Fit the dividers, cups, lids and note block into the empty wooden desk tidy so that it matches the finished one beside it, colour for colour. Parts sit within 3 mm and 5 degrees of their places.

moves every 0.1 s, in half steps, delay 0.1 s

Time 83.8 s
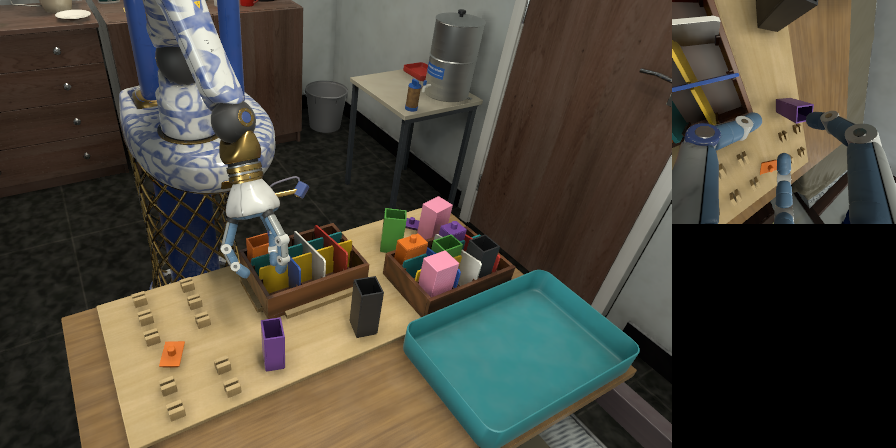C537 R476650404525583450488451414059t500463647i533518647m467519646e427533469

R513504421477452530500
R509502447484468521500
R502500472491484509500
hold
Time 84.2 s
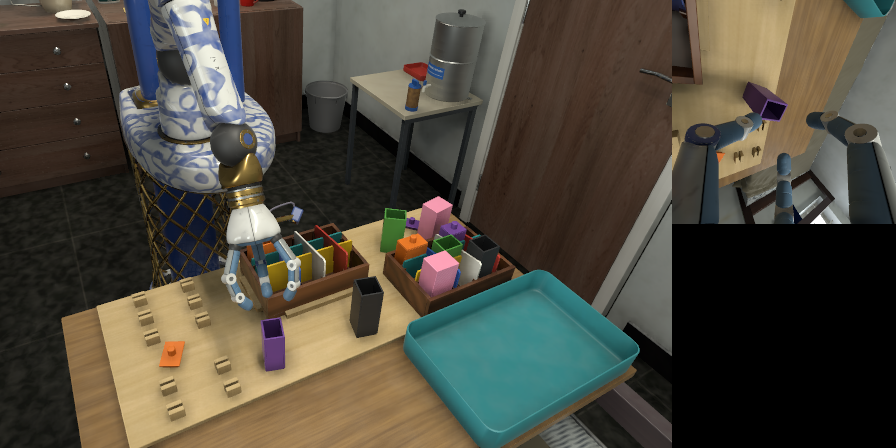C537 R478651392525581447518442420059t500463647i533518647m467519646e433536465

hold
hold
R498512502509500507500
R500512498517500508500e624502547
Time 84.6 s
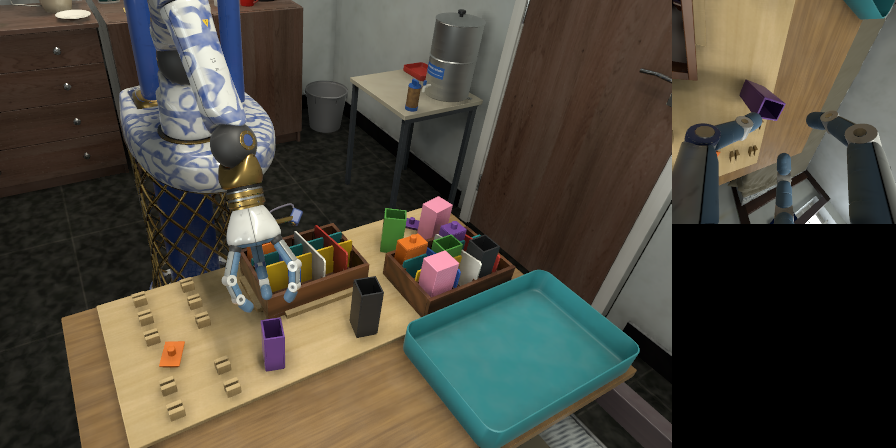C537 R477652392523583449519445419059t500463647i533518647m467519646e436537466

R509498493517500508500
R509496487527500512500
R510506483544500522500
R508526481556502531500e612614478
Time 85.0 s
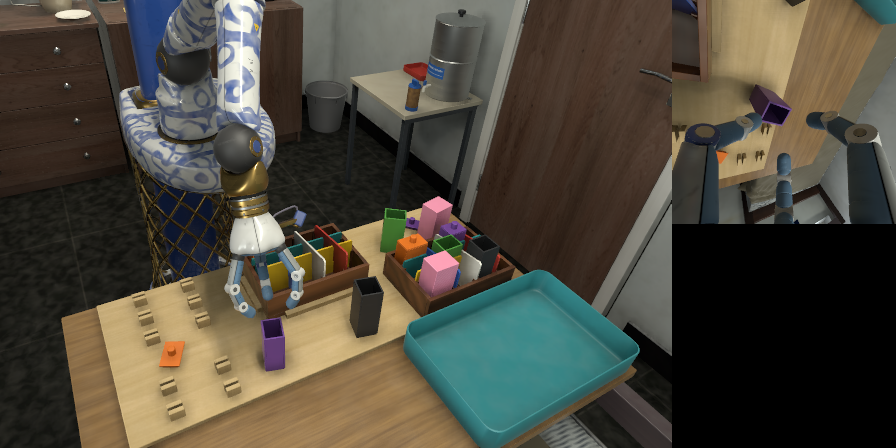C537 R480653390517593468524465409059t500463647i533518647m467519646e465545474

R504550482556502531500e583642447
R503560490542502522500e549628446
R500558496523500512500
R498540500508500503500
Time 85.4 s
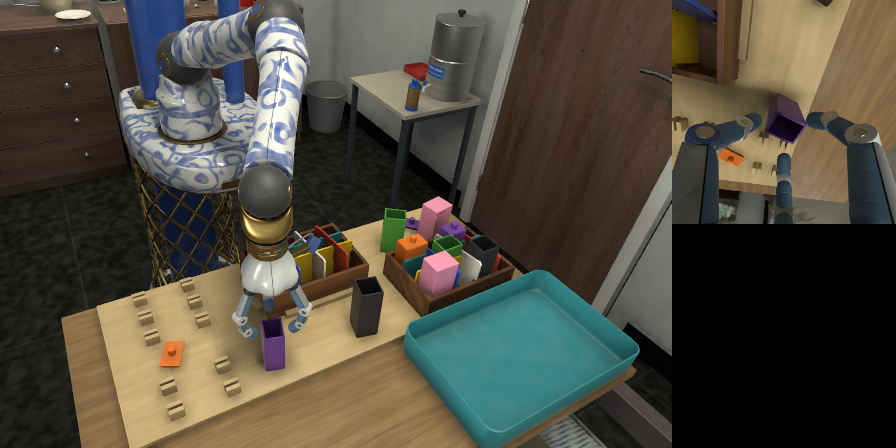C537 R480662389500600497526497403059t500463647i533518647m467519646e476566466

hold
hold
hold
Rt500501500i499500500
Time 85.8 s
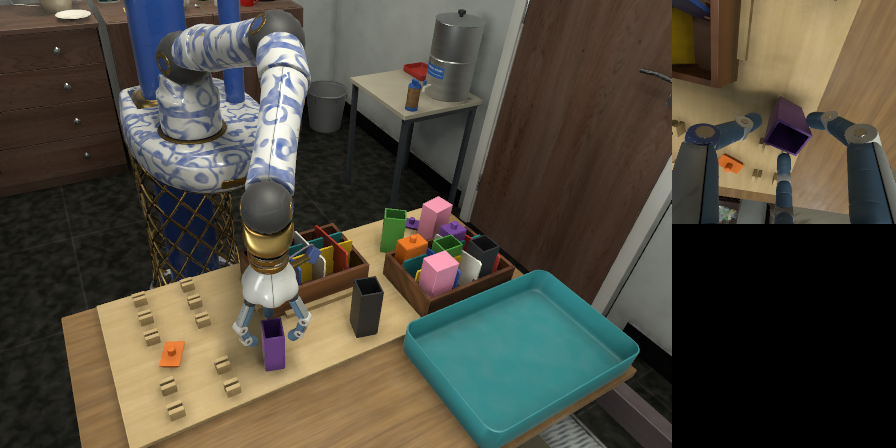C537 R480666389500600499526499403059t500463647i533518647m467519646e477571464

R500500500t500506500i495497500m505497500
Rt500512500i490494500m510494500
Rt500511500i490494500
Rt500505500i495498500m504498500
Rt500502500i496498500m504498500
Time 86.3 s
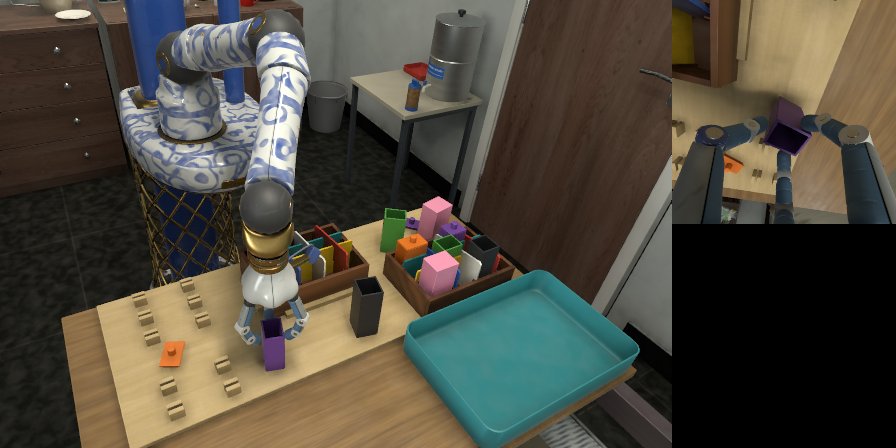C537 R480666389500600498526499403039t500474647i524514647m475514646e477571464

Rt500505498i493496497m507496498
Rt500514495i483490492m517491493
Rt500520491i475486486m524487487
R500484500t500517493i478488489m521488489
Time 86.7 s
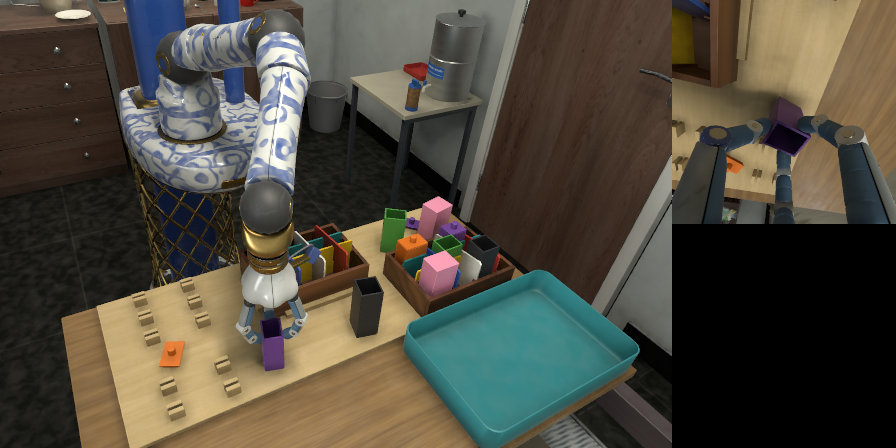C537 R480666389500600498526499403036t500476646i523513646m477513646e477571464

R500458500t500513494i481490491m519490491
R501424506500494500500t500511495i482492492m517491492
R504396518500486500500t500510496i484492493m516492493e503452536
R508390541500468500500i484493493m515493493e505438555
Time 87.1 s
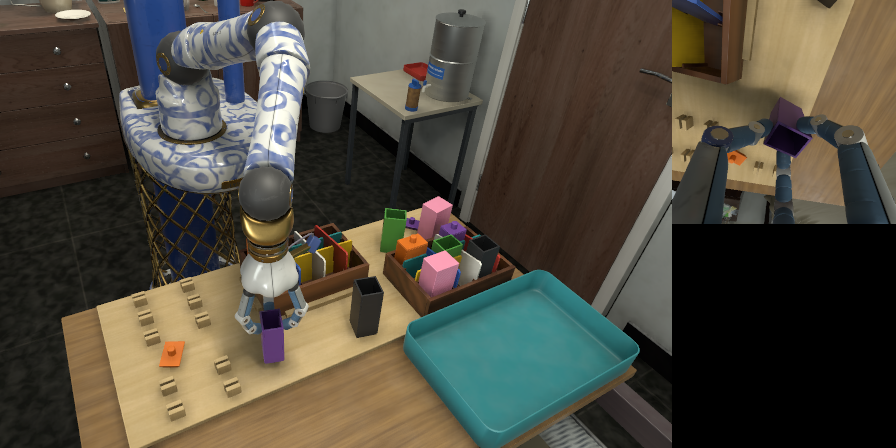C537 R480655389500600498528498404034t500477646i522512646m477512646e477563468

R512406569502446502500e500424570
R514436590502430502500t500509496m515493494
R517466600502424500500i485493494
R519484602502420500500
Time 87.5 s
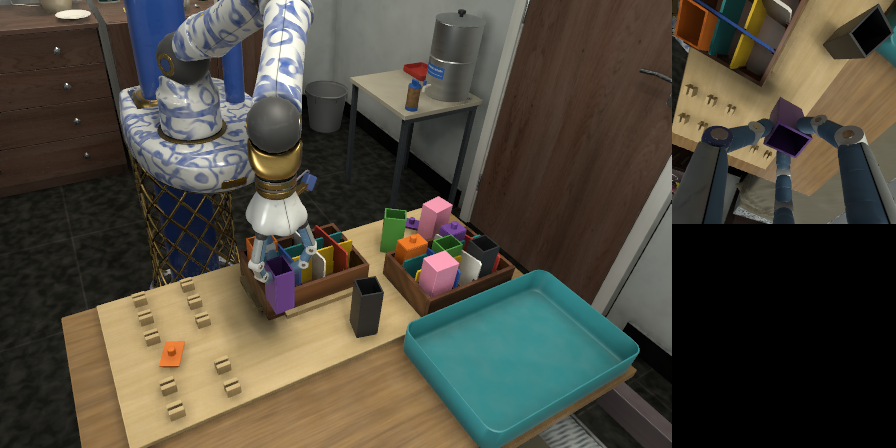C537 R482639402500600498558499418034t500477646i522512646m477513646e476551480

R517492602500420502500
R517494602500420502500i484493493m516493493
R517494604502420502500
R517494602502420502500e470458564
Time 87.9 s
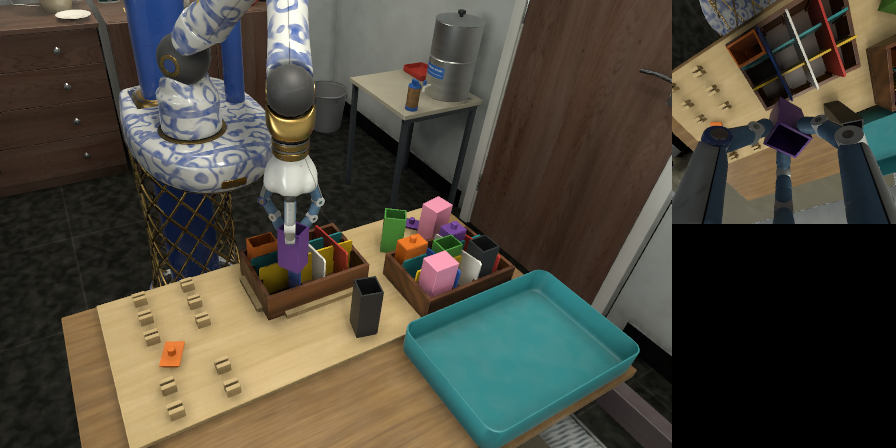C537 R487636425500600498595499470034t500477646i522512646m477513646e470535498

R517494602502420502500e476468568
R517502602502420502500e484478569
R515514600502422500500e485482561
R511530577502438500500e500496544
